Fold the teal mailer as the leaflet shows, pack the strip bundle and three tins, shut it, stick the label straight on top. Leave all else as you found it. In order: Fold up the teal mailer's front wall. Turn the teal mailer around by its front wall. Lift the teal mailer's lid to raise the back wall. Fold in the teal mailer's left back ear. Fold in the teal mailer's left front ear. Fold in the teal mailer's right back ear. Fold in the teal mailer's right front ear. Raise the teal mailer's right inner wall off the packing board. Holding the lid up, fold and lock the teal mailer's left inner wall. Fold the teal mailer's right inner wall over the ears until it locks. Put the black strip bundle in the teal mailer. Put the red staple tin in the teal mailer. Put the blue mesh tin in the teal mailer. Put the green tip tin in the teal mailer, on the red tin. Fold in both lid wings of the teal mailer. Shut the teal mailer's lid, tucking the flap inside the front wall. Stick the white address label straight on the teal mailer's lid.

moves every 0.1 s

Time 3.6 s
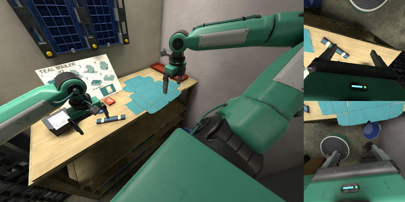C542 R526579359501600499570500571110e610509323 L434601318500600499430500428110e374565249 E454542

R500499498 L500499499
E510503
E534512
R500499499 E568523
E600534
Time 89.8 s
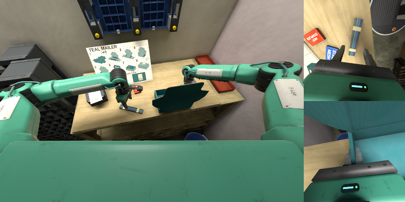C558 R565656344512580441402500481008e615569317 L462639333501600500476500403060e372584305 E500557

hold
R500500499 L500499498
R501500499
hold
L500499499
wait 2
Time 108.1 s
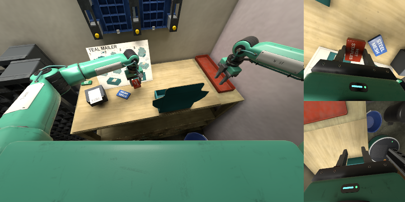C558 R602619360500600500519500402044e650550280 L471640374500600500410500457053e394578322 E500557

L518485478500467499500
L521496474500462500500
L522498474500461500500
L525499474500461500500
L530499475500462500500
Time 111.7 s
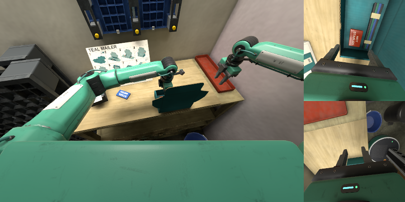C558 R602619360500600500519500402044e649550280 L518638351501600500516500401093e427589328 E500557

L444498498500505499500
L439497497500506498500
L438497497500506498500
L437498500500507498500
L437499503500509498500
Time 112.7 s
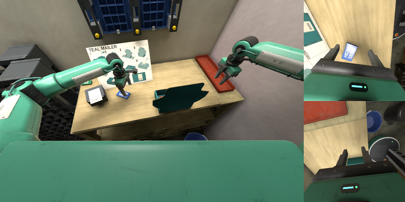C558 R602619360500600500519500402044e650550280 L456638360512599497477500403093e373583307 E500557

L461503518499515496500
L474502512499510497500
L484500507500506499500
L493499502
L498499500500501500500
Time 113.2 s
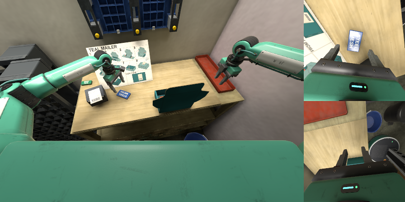C558 R602619360500600500519500402044e650550280 L443639366516599493461500408093e368581303 E500557

hold
hold
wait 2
L500500499
Re498496504
hold
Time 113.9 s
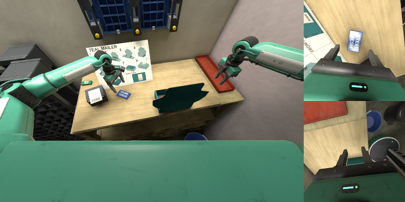C558 R602619360500600500519500402044e650551280 L443640366516598493461500408093e368582303 E500557

R499500499e498491504 Le503498500
Re497489505 Le503497500
Re497487505 Le503492500
Re497489505 Le504491500
R500500499e497488505 Le504489500
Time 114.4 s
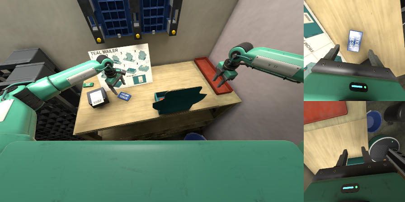C558 R602626360500600500519500402044e649552281 L443647366516598493461500408093e369585302 E500557

Re497487506 L499500499e504489500
Re497488506 Le504489500
Re497488505 Le505489500
Re497486506 Le505488500
R500498499e496486506 Le505488500
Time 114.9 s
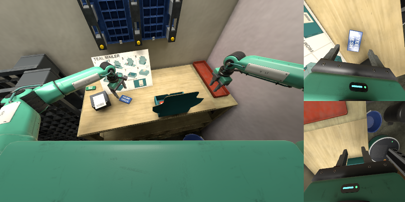C558 R602637360500600500519500402044e648555283 L443658366516598493461500408093e371589302 E500557

Re497489506 L500499499e505491501
Re497492505 Le504493501
Re497495504 Le503495501
R499498499 L499498499
hold
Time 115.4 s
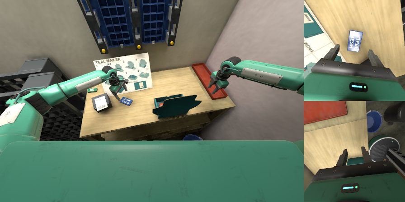C558 R602643360500600500519500402044e647557284 L443664366516598493461500408093e372591301 E500557

hold
hold
hold
L500505499500500500496
L501513498
L502525497500500500496
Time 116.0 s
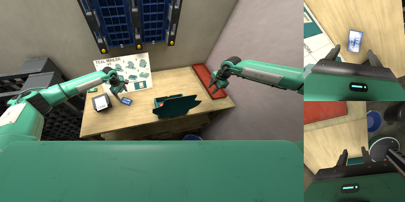C558 R602643360500600500519500402044e648557284 L443666366516598493461500408089e373593302 E500557

L503532498
L504532498501499499496
L504528498
L503522497500500500496
L502515498
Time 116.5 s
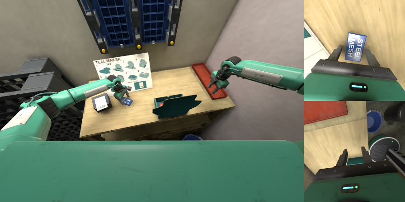C558 R602643360500600500519500402044e648557284 L445682365516598493462500408077e377600301 E500557

L500507499500500500496
hold
L500499499501500500496
hold
L499499499500500500496
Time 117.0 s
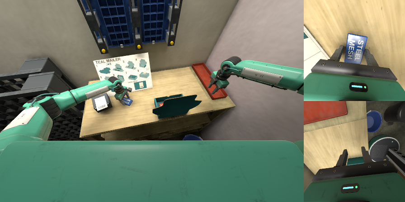C558 R602643360500600500519500402044e648557284 L446684365516598494461501408069e378600301 E500557

L499499499
L500499499500500500496
hold
L500499499500500500496
hold
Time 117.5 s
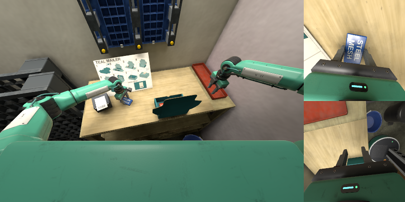C558 R602643360500600500519500402044e647557284 L446684365516598493461500408058e378600301 E500557

L499499499500500500496
hold
L499499499500500500496
L499498499
L499492499
L498484500
L496470501
L496458500500499500500
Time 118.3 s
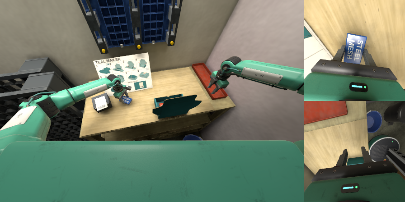C558 R602643360500600500519500402044e648557284 L445678365516598493461500408058e376598301 E500557

L505451495500495500500
L519455489500489500500
L539472481500482500500
L555490474500478500500
L563499474500478499500
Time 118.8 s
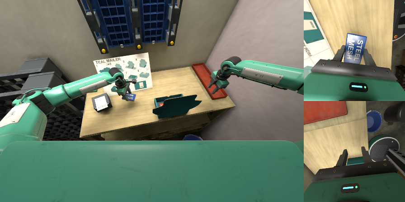C558 R602643360500600500519500402044e648557284 L460660358517599498485500401058e376594303 E500557

L565500480500481499500
L565499487500486500500
L567498494500490500500
L568498500500493499500
L568498502501496499500
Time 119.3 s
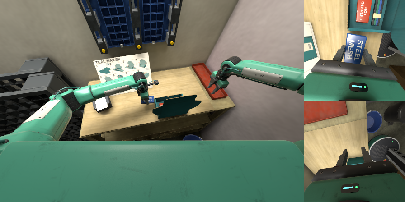C558 R602643360500600500519500402044e647557284 L496660352517598501510500400058e400603314 E500557

L566498503501497500500
L567498503501497500500
L567498503500497499500
L564498504500498499500
L557497504501498499500
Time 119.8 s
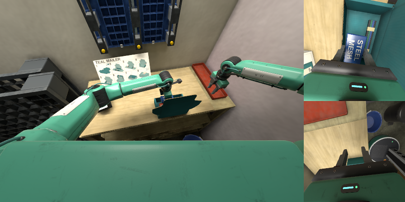C558 R602643360500600500519500402044e647557284 L532660354517599502515499401058e434603321 E500557

L547497502501498500500
L533498501
L519499501500499499500
L507499501
hold
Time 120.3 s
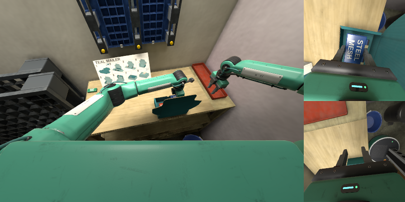C558 R602643360500600500519500402044e647557284 L548660355517598503517500402058e451601321 E500557

hold
hold
L499506499
L499515499
L500528499
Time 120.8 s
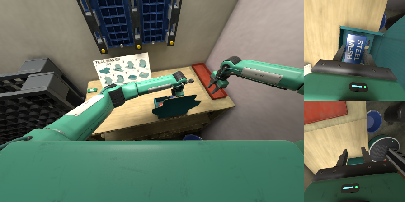C558 R602643360500600500519500402044e647557284 L548663355517598503518500402058e451602320 E500557

L500538500501499500500
L500537500e513515487
L500531499
L499523499
L499516499500500500511
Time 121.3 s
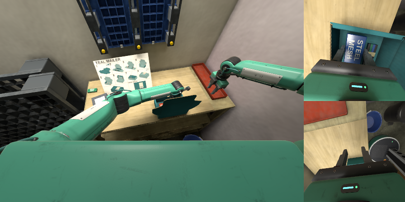C558 R602644360500600500519500402044e647557284 L549682356517598504518500402058e456610315 E500557

L499507499
hold
hold
L499497499
L499487499
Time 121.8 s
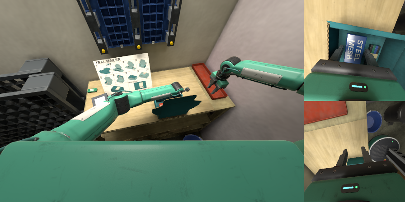C558 R602644360500600500519500402044e647557284 L549683356517599503518500402069e456610314 E500557

L499473499
L499454499
L497443499500499500540
L483460500500497500540
L466483502500493500535
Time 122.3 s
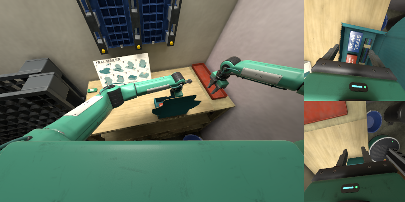C558 R602644360500600500519500402044e646557284 L544663356517598504522501402107e449603320 E500557

L448497505499489501500e456507500
L438498505499487501500e448508497
L433497505500486501500e443505495
L431497505500486501500e443502492
L430497505499485501500
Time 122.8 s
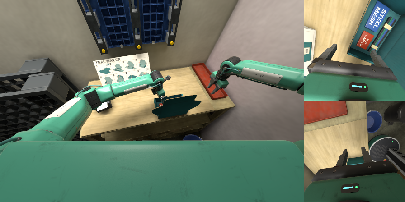C558 R602643360500600500519500402044e647557284 L511662359514599508545500411110e420606318 E500557

L432497505499485501500
L431497504499485501500
L431497501499484501500
L430497498499483501500
L431496496498483501500
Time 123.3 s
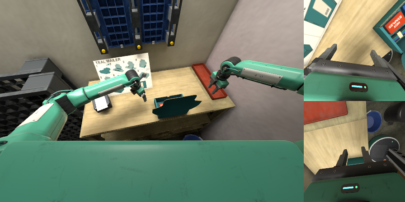C558 R602643360500600500519500402044e647557284 L474660361510599509570500428110e391604308 E500557

L431495495498483502500
L431496494498483502500
L431496494498483501500
L432496494498483501500
L431496494498483501500
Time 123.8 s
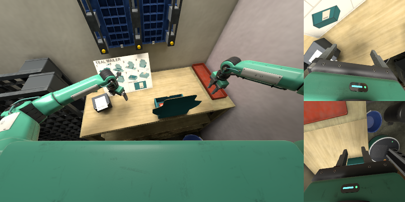C558 R602643360500600500519500402044e648557284 L437658359505600508589499454110e367597293 E500557

L432496494499484501500
L431496494499483501500
L432496496498483501500
L431497502498483501500
L434499511499484501500
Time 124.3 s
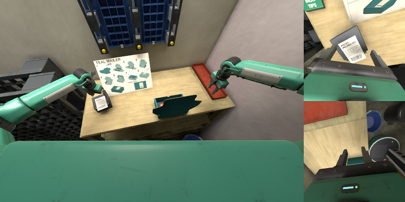C558 R602643360500600500519500402044e648557284 L400657359501600506599500485110e352588277 E500557

L438503524500484501500
L443506535500485501500
L452508544500488500500
L459509550501490500500
L467508547501492501500
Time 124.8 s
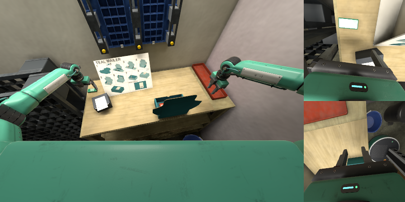C558 R602643360500600500519500402044e648557284 L373661380500600506600499509110e357589284 E500557

L473507540501493501500
L482505527501496501500
L490502516501498501500
L496500508501499501500
R500499498
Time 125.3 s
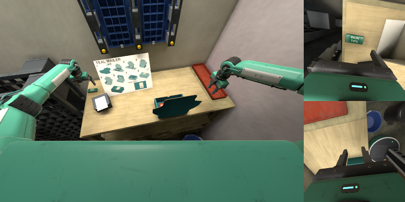C558 R602643360500600500519500402044e648557284 L365664391499600506599500515110e366590295 E500557

hold
hold
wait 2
L501499499
L502499499
hold
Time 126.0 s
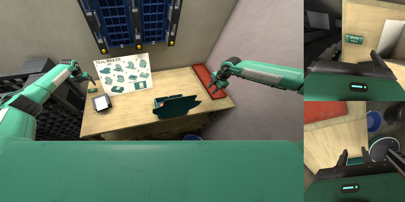C558 R602643360500600500519500402044e648557284 L366664392499600507599500515110e366590296 E500557

hold
hold
L500505501500500500496
L499513502
L498524504500499500496
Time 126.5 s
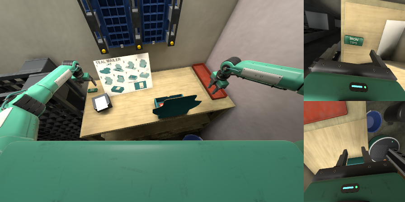C558 R602643360500600500519500402044e648557284 L365668393499600507599500515102e368592297 E500557

L497532506
L499533505501499500496
L500529503
L500522501
L500515500500500500496
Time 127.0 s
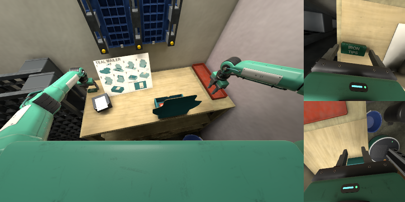C558 R602643359500600500519500402044e648557284 L365683395499600507599500516094e378597303 E500557

L500507499
L500501499500500500496
L500499498
L500499498500500501496
hold
